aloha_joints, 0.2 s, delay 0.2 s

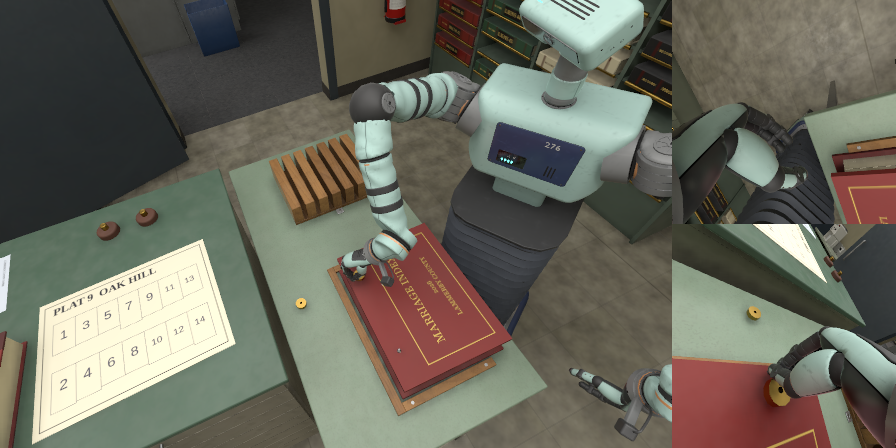R joints 120 39 -139 104 107 -74 173, 498 -243 910, 1 -1 -100, 33 -94 1, 0, tips 23 44 99, 17 45 104, 5 49 106. L joints 90 73 -87 86 153 -104 151, 486 261 1009, -20 -76 -62, 18 -65 74, 30, tips 12 -18 104, 17 -60 105, 3 -60 105. Torso joints 260. Base. Camera 861 63 1736, -45 -43 -78, -60 80 -9
[1.574, 1.268, -1.512, 1.507, 2.675, -1.821, 2.637, 0.37, 0.012, -0.018, 0.104, 0.017, -0.060, 0.105, 0.003, -0.060, 0.105, 2.089, 0.677, -2.422, 1.808, 1.873, -1.292, 3.013, 0.00, 0.023, 0.044, 0.099, 0.017, 0.045, 0.104, 0.005, 0.049, 0.106, 0.260, 0.000, 0.000, 0.000]

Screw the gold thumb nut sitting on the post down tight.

[1.572, 1.270, -1.512, 1.509, 2.675, -1.820, 2.635, 0.37, 0.012, -0.018, 0.104, 0.017, -0.060, 0.105, 0.004, -0.061, 0.105, 2.102, 0.680, -2.420, 1.820, 1.888, -1.298, 3.010, 0.00, 0.015, 0.046, 0.098, 0.017, 0.037, 0.101, 0.004, 0.041, 0.103, 0.260, 0.000, 0.000, 0.000]
